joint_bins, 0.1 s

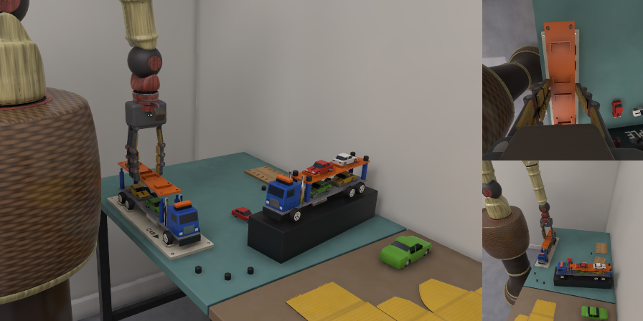R joints 1 4 65 102 2 8 -79, 373 -1 132, 0 0 -100, 97 -23 0, 55. Torso joints 399. Base. Camera -354 -944 573, 72 62 -33, 66 -75 4

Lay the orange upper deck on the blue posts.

128 128 128 128 128 128 128 91 128 128 128 128
